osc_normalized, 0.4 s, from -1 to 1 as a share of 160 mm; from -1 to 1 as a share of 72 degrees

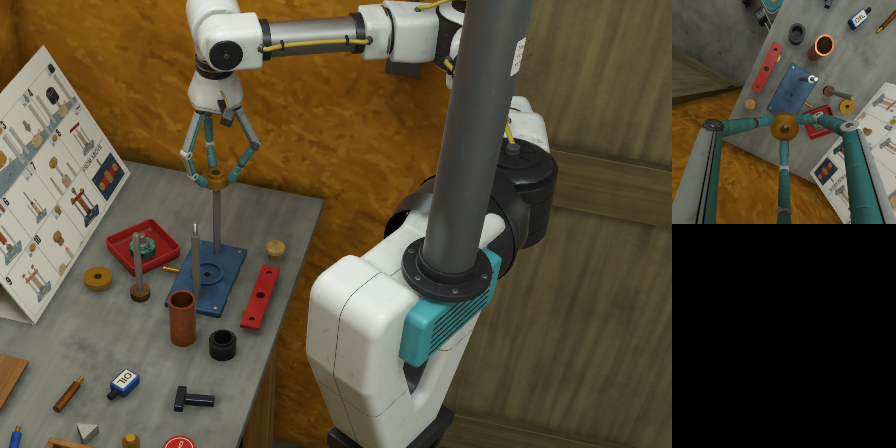R 564 -266 1040, 0 -1 -100, 88 48 0, 38, tips 0 -24 199, 22 14 199, -23 14 199. Base. Camera -365 636 2078, 45 -60 -66, -76 -65 8

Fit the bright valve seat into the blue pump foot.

[-0.014, 0.092, -0.508, 0.000, 0.000, 0.000, 0.73, 0.000, 0.000, 0.000, 0.000, 0.000, 0.000, 0.000, 0.000, 0.000, 0.000, 0.000, 0.000]
